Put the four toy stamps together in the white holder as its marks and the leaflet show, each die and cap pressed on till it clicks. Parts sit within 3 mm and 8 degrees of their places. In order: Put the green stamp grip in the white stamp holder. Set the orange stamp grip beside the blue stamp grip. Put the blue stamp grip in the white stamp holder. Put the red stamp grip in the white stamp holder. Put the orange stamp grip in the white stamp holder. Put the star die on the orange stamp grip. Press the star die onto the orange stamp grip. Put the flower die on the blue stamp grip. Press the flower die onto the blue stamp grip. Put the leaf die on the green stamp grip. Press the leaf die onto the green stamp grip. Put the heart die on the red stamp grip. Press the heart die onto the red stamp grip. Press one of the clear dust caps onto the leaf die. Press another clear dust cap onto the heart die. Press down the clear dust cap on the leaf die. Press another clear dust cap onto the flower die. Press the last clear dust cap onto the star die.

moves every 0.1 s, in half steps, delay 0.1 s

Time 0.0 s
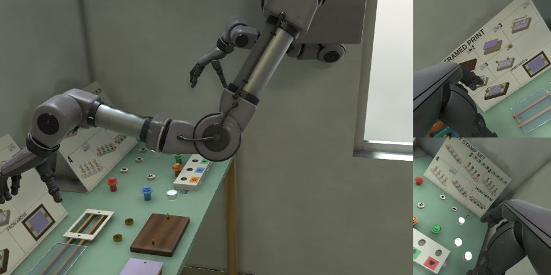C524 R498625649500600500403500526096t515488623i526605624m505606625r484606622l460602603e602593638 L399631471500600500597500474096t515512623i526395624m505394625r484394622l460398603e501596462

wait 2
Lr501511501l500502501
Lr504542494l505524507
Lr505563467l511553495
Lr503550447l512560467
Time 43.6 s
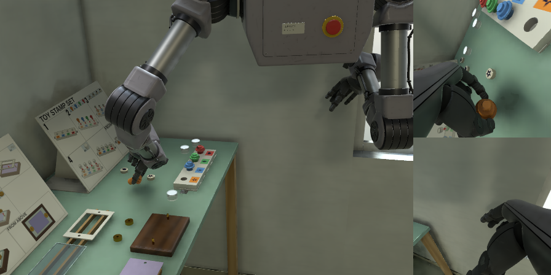C524 R602638622443581511521501598096t515488623i526605624m505606625r484606622l460602603e612620515 L435683587458591503481495402019t514478624i522432625m505457566r489460558l473462554e451591496

L496488501479520475500
L498488504479522473500
L498490502479520473500t503488498m500499499r500498499l500499499
L496490501479520473500
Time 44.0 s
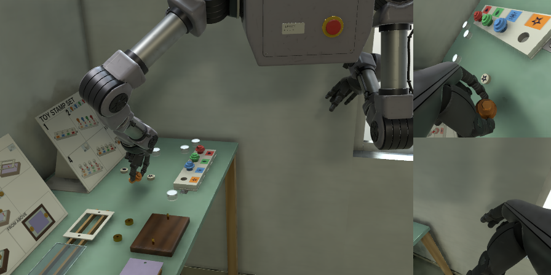C524 R602638622443581511521501598096t515488623i526605624m505606625r484606622l460602603e611620515 L435681587475597495465486407019t514478624i522432625m505457564r488459556l473461552e437581503

L496490503479520475500
L494490503479520475500
L494490503477520473500
L495492505477520473500
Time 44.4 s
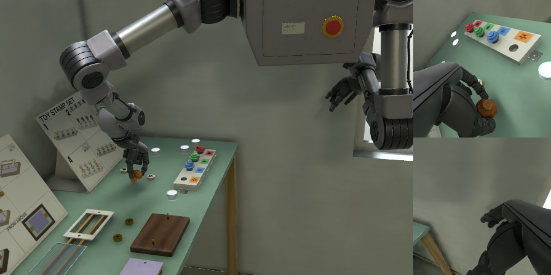C524 R602638622443581511521501598096t515488623i526605624m505606625r484606622l460602603e611620515 L435679587491598484449482416019t515478624i522432625m505456563r488457556l472460551e424570518

L497494510479520473500
L497502508479520473500
L497508506479520473500
L499512506479522473500
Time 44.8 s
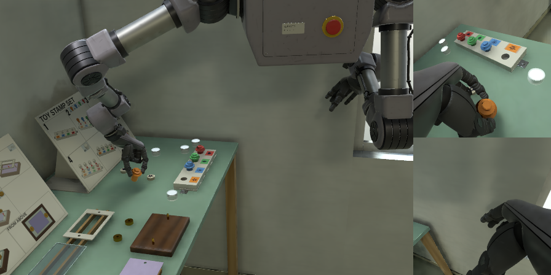C524 R602638622443581511521501598096t515488623i526605624m505606625r484606622l460602603e611620515 L435678588505595470434481427019t515478624i522432625m505456563r488457555l472460551e423573527

L499514506479522473500
L498516504479520475500
L498518504477520475500
L500518504479520477500
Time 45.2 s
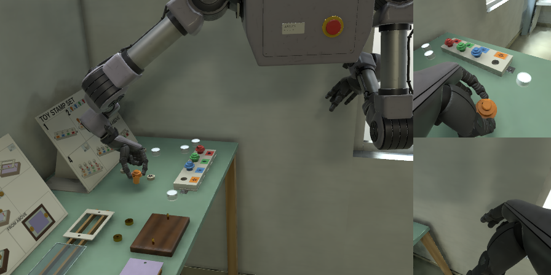C524 R602638622443581511521501598096t515488623i526605624m505606625r484606622l460602603e611620515 L435680588518588456421486441019t515478624i522432625m505456563r488457556l472460551e432591536

L501520504482516482500
L502518500487510488500
hold
hold
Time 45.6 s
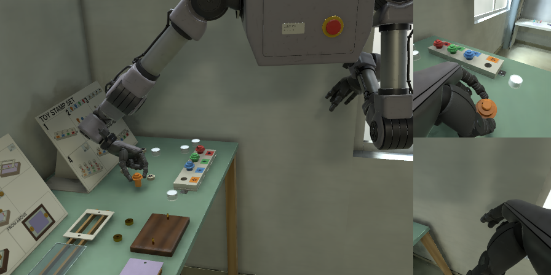C524 R602638622443581511521501598096t515488623i526605624m505606625r484606622l460602603e611620515 L435683589524580445413493451019t515478624i522432625m505456563r488457556l472460551e442601553

hold
L500500500500502502500
L500500500
hold
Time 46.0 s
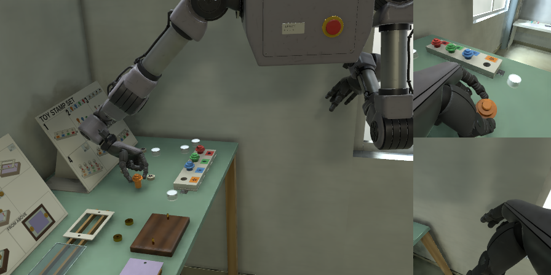C524 R602638622443581511521501598096t515488623i526605624m505606625r484606622l460602603e611620515 L435684588523579444413492452019t515478624i522432625m505456563r488457556l472460551e443601554

L500490500
L504470500500498500500
L522460503500492500500
L550466506500484500500
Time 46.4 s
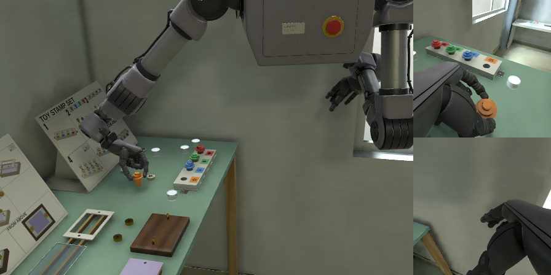C524 R602638622443581511521501598096t515488623i526605624m505606625r484606622l460602603e611620515 L435681588523579444413491452019t515478624i522432625m505456563r488457556l472460551e441600551

L573478509500476498500
L581490510500470498500
L585498511500466498500
L583500510500468498500
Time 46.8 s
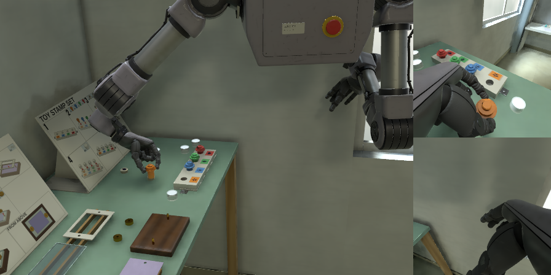C524 R602638622443581511521501598096t515488623i526605624m505606625r484606622l460602603e612620515 L448676590531579448421491440019t515478624i522432625m505456563r488457556l472460551e436596538

L583500510500472498500
L581502510500478498500
L567508508500486500500
L547516508
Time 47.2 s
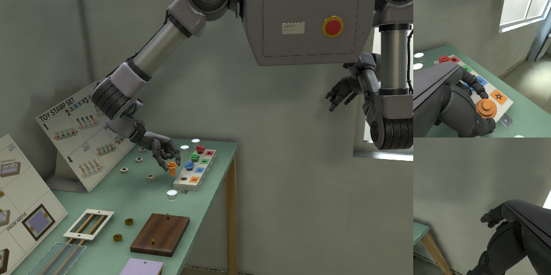C524 R602638622443581511521501598096t515488623i526605624m505606625r484606622l460602603e611620515 L466676593541579454433491426019t515478624i522432625m505456563r488457556l472460551e438596530

L528518505
L510514503
L500508500
hold
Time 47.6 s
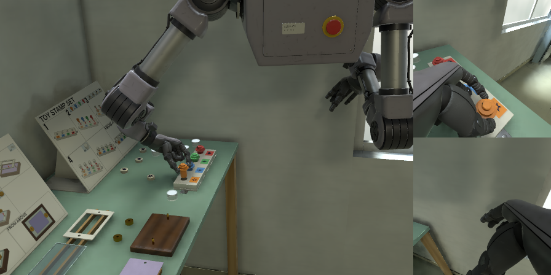C524 R602638622443581511521501598096t515488623i526605624m505606625r484606622l460602603e611620515 L473679594542579455435491424019t515478624i522432625m505456563r488457556l472460551e443601528

L500500500
hold
hold
L500502500
L500504500
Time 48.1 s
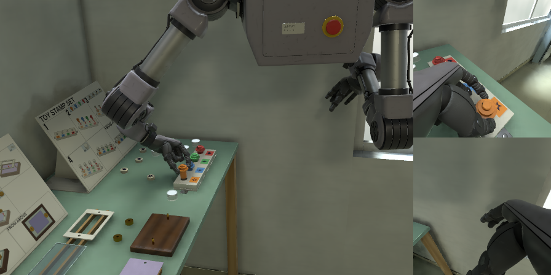C524 R602638622443581511521501598096t515488623i526605624m505606625r484606622l460602603e611620515 L472680594542579455435491424019t515478624i522432625m505456563r488457556l472460551e443601528

L500506500
L498506500
L498506500
hold
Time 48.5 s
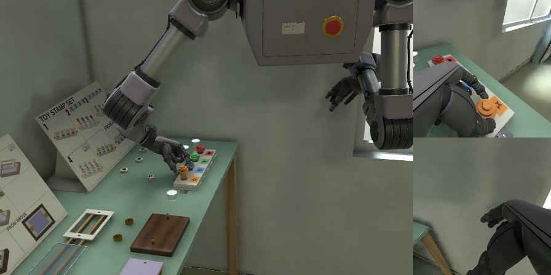C524 R602638622443581511521501598096t515488623i526605624m505606625r484606622l460602603e611620515 L472681594542579455435491424019t515478624i522432625m505456563r488457556l472460551e444602529

L500504500
hold
L500506500
L500508500
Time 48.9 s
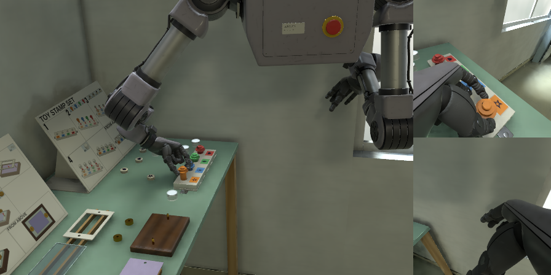C524 R602638622443581511521501598096t515488623i526605624m505606625r484606622l460602603e611620515 L472681594542579455435491424019t515478624i522432625m505456563r488457556l472460551e444602529

L502512500
L502512500
L500512500
L498512500
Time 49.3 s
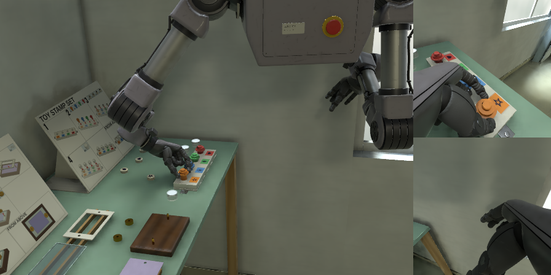C524 R602638622443581511521501598096t515488623i526605624m505606625r484606622l460602603e611620515 L472684594542579455435491424019t515478624i522432625m505456563r488457556l472460551e446604530

L500510500
hold
hold
hold
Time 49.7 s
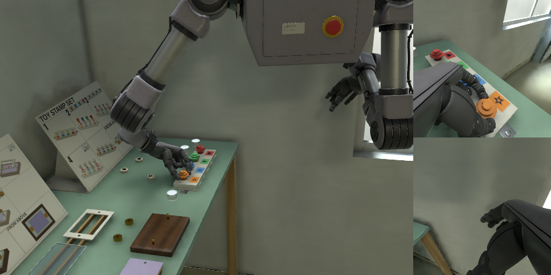C524 R602638622443581511521501598096t515488623i526605624m505606625r484606622l460602603e611620515 L472685594542579455435491424019t515478624i522432625m505456563r488457556l472460551e448605530

Lt501493499i500506499
Lt500499500i500501500
Lt500501500i500499500
hold
Lt500501500i500499500
Lt500501500
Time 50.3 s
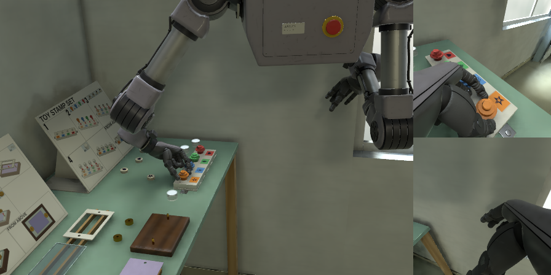C524 R602638622443581511521501598096t515488623i526605624m505606625r484606622l460602603e611620515 L472685594542579455435491424022t515480625i523430626m505456563r488457556l472460551e447605530

Lt500505500i500496500
Lt500505500i500493500m500501505r500502504l500501504
Lm500500506r500503506
Lt500501500m500500506r500502507l500501505
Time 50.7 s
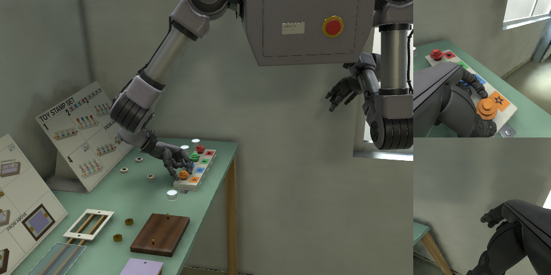C524 R602638622443581511521501598096t515488623i526605624m505606625r484606622l460602603e611620515 L472685594542579455435491424027t515483625i523426626m505456564r488457556l472461552e447605530

Lm500500506r500501506l500501505
Lm500501505r500500504
hold
Lm500500502r500500501l500500501
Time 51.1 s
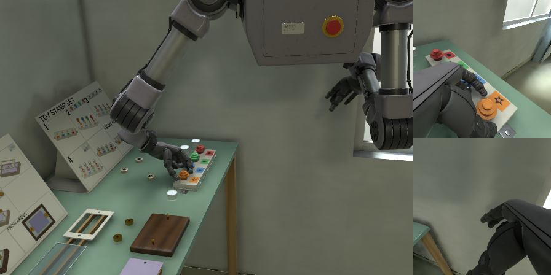C524 R602638622443581511521501598096t515488623i526605624m505606625r484606622l460602603e611620515 L472685594542579455435491424030t515485625i523423626m505457572r489460565l473462558e447605530

L498496502
L498490504r500500501
L493478505502500500500
L487460508505500505500
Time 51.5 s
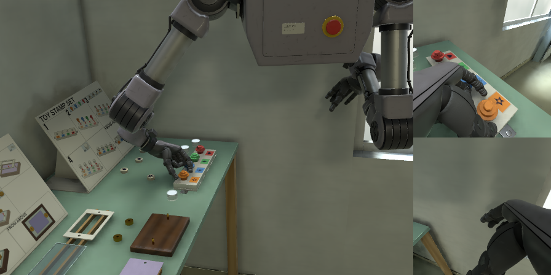C524 R602638622443581511521501598096t515488623i526605624m505606625r484606622l460602603e611620515 L472684594542579456435491424030t515485625i523423626m505457574r489460566l473462559e447605530

L481450510511500509500
L477448509516500514500
L479456505518500514500
L484464502515500512500
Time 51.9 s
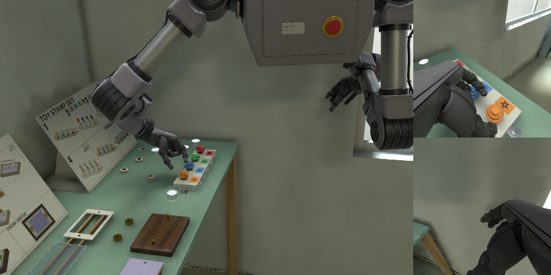C524 R602638622443581511521501598096t515488623i526605624m505606625r484606622l460602603e612620515 L468675596535586463436493424030t515485625i523423626m505457574r489460566l473462559e438596527

L488476502509500507500
hold
hold
L500500500500500500500
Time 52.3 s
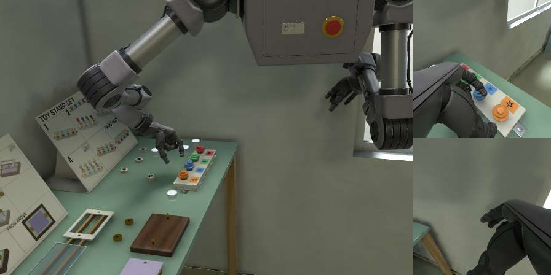C524 R602638622443581511521501598096t515488623i526605624m505606625r484606622l460602603e612620515 L465670597531589468436494423030t515485625i523423626m505457574r489460566l473462559e431586525

hold
Lt500501500i500499500
Lt500506501i501492502m500499510
Lt500515501i502483501m500488532
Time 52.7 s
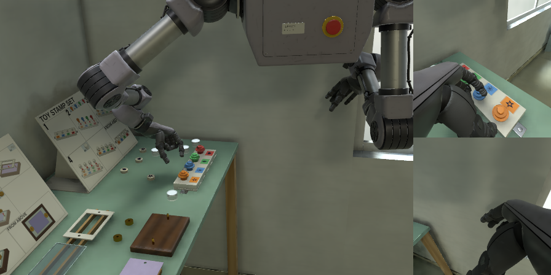C524 R602638622443581511521501598096t515488623i526605624m505606625r484606622l460602603e611620515 L465670597531589468436494423031t515485625i523422626m505457575r489460566l473462559e431586525

Lt500522500i502477499m500460547
Lt500521497m500447538
Li501489498m500457518
Lm500474502
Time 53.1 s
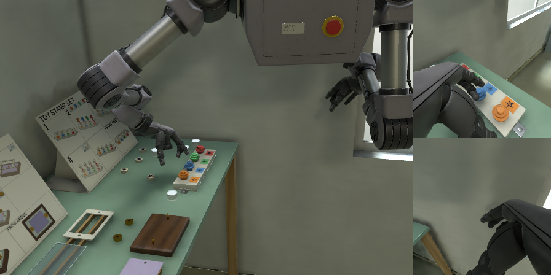C524 R602638622443581511521501598096t515488623i526605624m505606625r484606622l460602603e611620515 L465670597531589468436494423088t515508624i526398625m505412626r489460566l473462559e431586525

Lm500487499
hold
hold
hold
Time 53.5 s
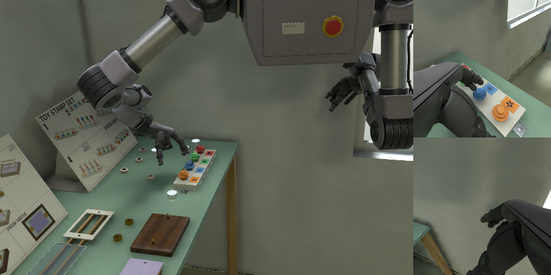C524 R602638622443581511521501598096t515488623i526605624m505606625r484606622l460602603e611620515 L465670597531589468436494423096t514512623i526395624m505394625r489460566l473462559e431586525

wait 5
L489490505502500502500t501491502i499508501m500503500
L474480511505500505500t501487502i499511501m500506500
L451480522513502512500t500486501i499512501m500509500
L434490528518502516500t500488500i499510500m500510500
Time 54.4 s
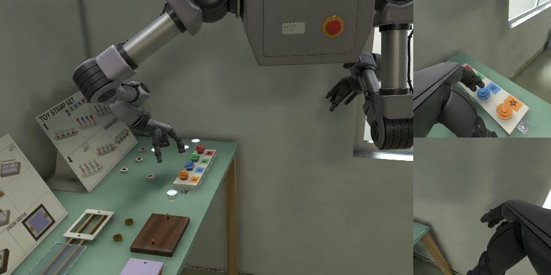C524 R602638622443581511521501598096t515488623i526605624m505606625r484606622l460602603e611620515 L463669598529590469436494423090t515505624i525402625m505397625r489460566l473462559e428583526

L432498532522502519500t500489500i499510500m500511500
L434506528524502521500t500489500i499511500m500511500
L449528522526502521500t500492500i499511500m500511500
L466552512524502521500t500495500i500505500m500511500
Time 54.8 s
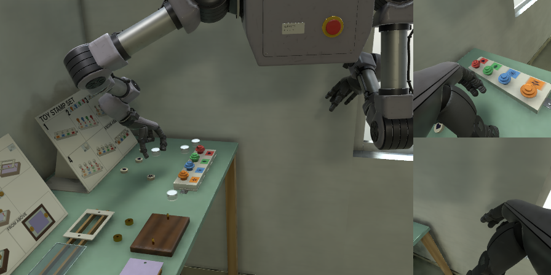C524 R602638622443581511521501598096t515488623i526605624m505606625r484606622l460602603e611620515 L447668605514598484435497424058t515488624i524417625m505412625r489460566l473462559e423575530

L487568504522500519500t500497500i500505500m500506500
L498570500518500516500t500497500m500505500
L502558498513500512500t499500500i500501500m500501500
L502542498507500507500t500495499i500503499m500504499r500500499l500500499
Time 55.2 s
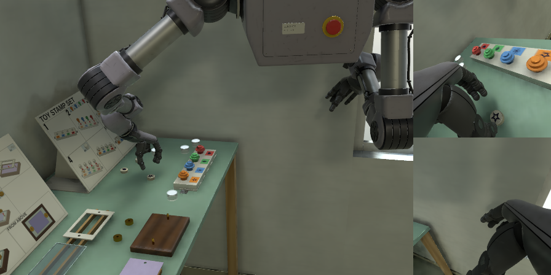C524 R602638622443581511521501598096t515488623i526605624m505606625r484606622l460602603e611620515 L444682607503600498435500424046t515484624i523424625m505421625r489460566l473462559e431587524

L502524500t500499500i500501500m500502500r500501500l500500501
L500512500t500497500i500502500m500502500l500501500
L500504500t500501500i500499500l500500501
L500502500i500499500
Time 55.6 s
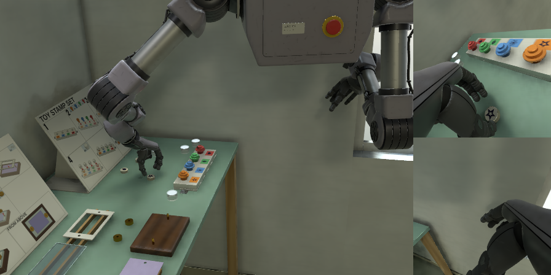C524 R602638622443581511521501598096t515488623i526605624m505606625r484606622l460602603e611620515 L444686607501600500435501424042t515482624i523425625m505424625r489460566l473463559e437593523

Lt500501500r500499500
hold
L500502500t500499500i500501500m500502500
L500514500t500495500i500504500m500505500
L500526500
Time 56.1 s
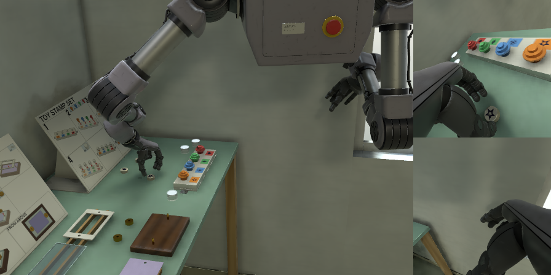C524 R602638622443581511521501598096t515488623i526605624m505606625r484606622l460602603e611620515 L444687607501600500435500424043t515482624i523424625m505424625r489460566l473462560e437593523

L502528500t500496500i500504500m500505500
L500522498t500497500i500504500m500505500
L498512500t500497500i500504500m500505500
Lt500496500i500504500m500505500
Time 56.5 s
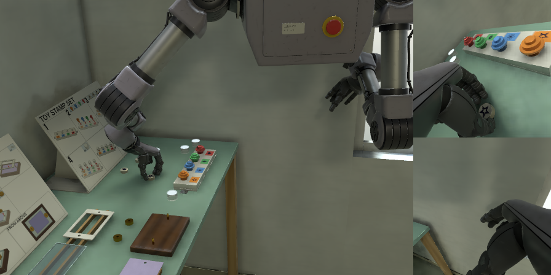C524 R602638622443581511521501598096t515488623i526605624m505606625r484606622l460602603e611620515 L444692607501600500435501424032t515477624i523430625m505431625r489460566l473462560e441598525

Li500504500m500505500
Lt500496500i500504500m500505500
Lt500496500i500504500m500505500
Lt500501500i500504500m500500499
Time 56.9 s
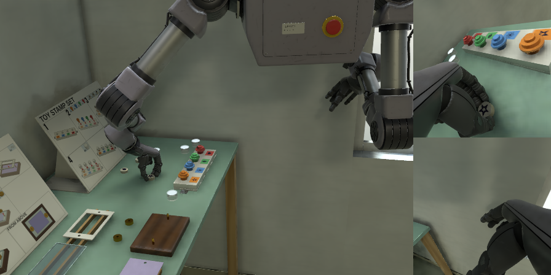C524 R602638622443581511521501598096t515488623i526605624m505606625r484606622l460602603e611620515 L444692607501600500435500424024t515475624i522435625m505436626r489460566l473462560e441598525

Li500504500m500499499
L500498498t500494499i500501500m500503499
L500480498t501486497i500503499m500507498r500500498l500500498
L500458500500498502500r500500497
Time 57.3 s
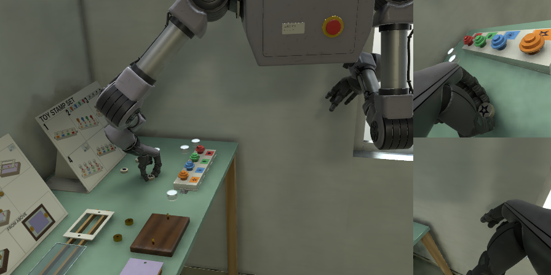C524 R602638622443581511521501598096t515488623i526605624m505606625r484606622l460602603e611620515 L444692607501600500435500424023t515476624i522437626m505437625r489460566l473462560e441598525

L500434498500486502500t501486497i500506498m500508498r500500497l500500497
L509426495500474500500t501486496i499507497m500508497r500500497
L530442486500466498500t501484495i499508497m500509496r500500497l500500498
L551466478500464498500t501482495m500510496r500500497l500500498
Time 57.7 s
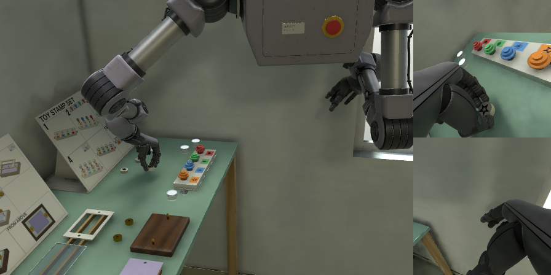C524 R602638622443581511521501598096t515488623i526605624m505606625r484606622l460602603e612620515 L444680606499600500442499418021t515473624i522437625m505438626r489460563l473462557e433587520

L564486474500462498500t502480494i499509497r500500497l500500498
L562496473502464500500r500499497l500500498
L558502473502464500500m500511495r500499497l500499498
L560502471500462500500l500499498
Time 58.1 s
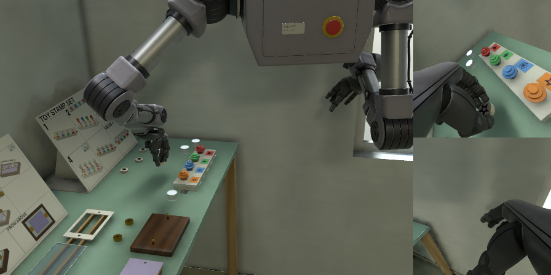C524 R602638622443581511521501598096t515488623i526605624m505606625r484606622l460602603e611620515 L455676601500600500465500406020t515473624i522437625m505438625r488459559l473462554e440589508

L564502470500464500500
L564500472500466500500r500499499l500499498
L553504476500474500500
L538506483500482500500
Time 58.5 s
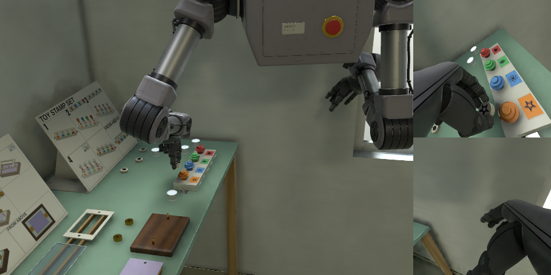C524 R602638622443581511521501598096t515488623i526605624m505606625r484606622l460602603e611620515 L468676595501600500490500400020t515473624i522437625m505438625r488458557l473461552e463600495

L519508490
L506506497
L498504500
hold
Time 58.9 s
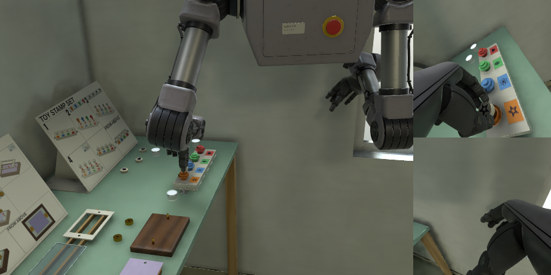C524 R602638622443581511521501598096t515488623i526605624m505606625r484606622l460602603e611620515 L474677593501600500498500400020t515473624i522437625m505438625r488458556l472460551e475603492

hold
hold
L500502502500502500500
L498506502500506500500
L498508502500506500500
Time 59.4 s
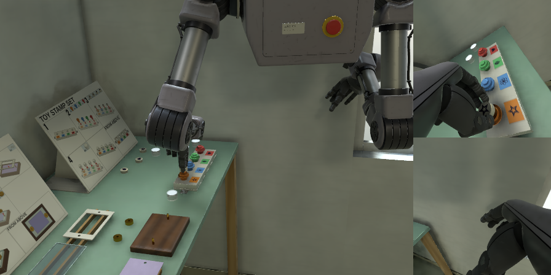C524 R602638622443581511521501598096t515488623i526605624m505606625r484606622l460602603e611620515 L474678593501600500498500400020t515473624i522437625m505438625r488458556l472460551e474603492

L498508500
L500508500500502500500
L502510500
L500510500
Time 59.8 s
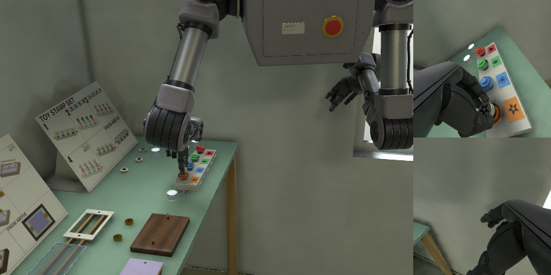C524 R602638622443581511521501598096t515488623i526605624m505606625r484606622l460602603e611620515 L473679593501600500495500400020t515473624i522437625m505438625r488458556l472460551e473603493

L500510498
L500508498
hold
hold
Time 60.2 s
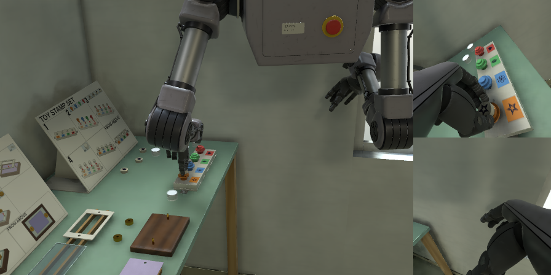C524 R602638622443581511521501598096t515488623i526605624m505606625r484606622l460602603e611620515 L473680593500600500494500400020t515473624i522437625m505439625r488458556l472460551e474604493

L500500500
hold
hold
L500502498
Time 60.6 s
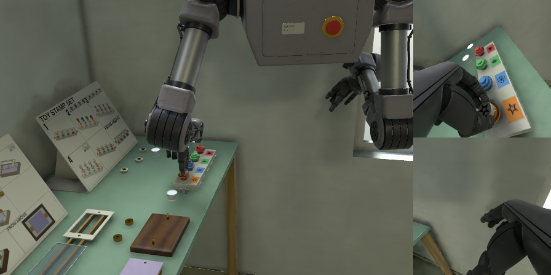C524 R602638622443581511521501598096t515488623i526605624m505606625r484606622l460602603e611620515 L473680593500600500494500400020t515473624i522437624m505439625r488458556l472460551e474604494

hold
hold
L500502498500498500500t501482495i499507498m500510496l500499500
L500500498t500492498i500503499m500504498
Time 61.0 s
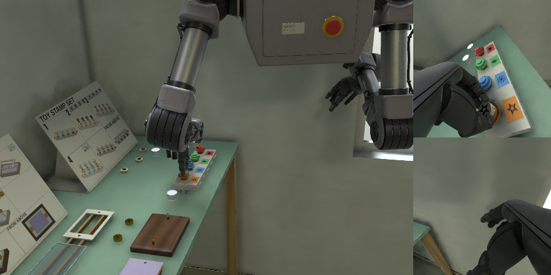C524 R602638622443581511521501598096t515488623i526605624m505606625r484606622l460602603e611620515 L473680593500600500494500400020t515473624i522437624m505439625r488458556l472460551e474604493

Lt500501500i500499500m500500501l500501500
Lm500499500l500501500
L500500500
L500498500t500500499i500499500m500499499
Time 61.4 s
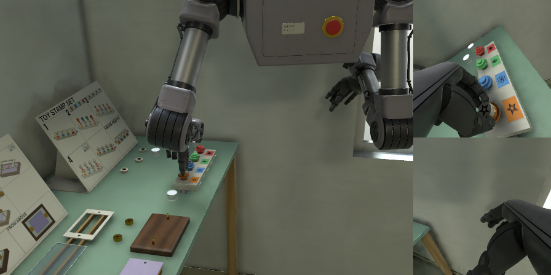C524 R602638622443581511521501598096t515488623i526605624m505606625r484606622l460602603e611620515 L473680593500600500495500400023t515475624i522436625m505437625r488458556l472461551e474603493

L500488500t500501500i500498500m500498500
L498480498t500504500i500496500m500496500
L498482484
L498492469t500501500m500495500r500501504l500501503
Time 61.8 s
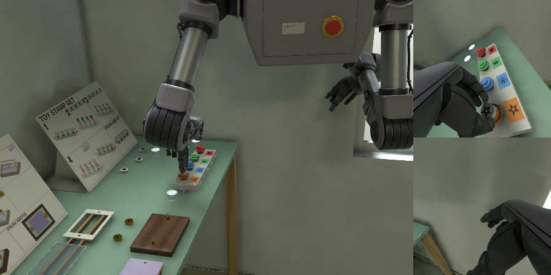C524 R602638622443581511521501598096t515488623i526605624m505606625r484606622l460602603e611620515 L473677593501600500495500400029t515477624i522433625m505434625r488458556l472461551e473602493

L500502466t500499500i500498500r500501505l500501504
L501506476r500501505l500501505
L499512490t500499500r500501505l500501505
L500514498r500501505
